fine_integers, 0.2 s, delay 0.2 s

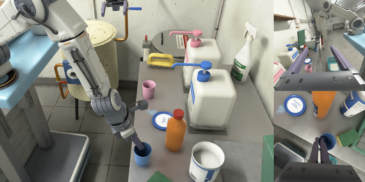R 762 -237 70, 36 17 -92, 49 -87 3, 5. L 580 224 328, 17 -98 -7, -98 -17 -7, 80. Camera 834 -744 744, -12 75 -65, 99 16 0
76189,-23685,6981,-29076,-7749,-6062,526,57954,22438,32781,13579,-12320,13484,8000

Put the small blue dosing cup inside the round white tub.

78842,-24090,12083,-28828,-7994,-5983,569,57944,22437,32799,13579,-12322,13485,8000
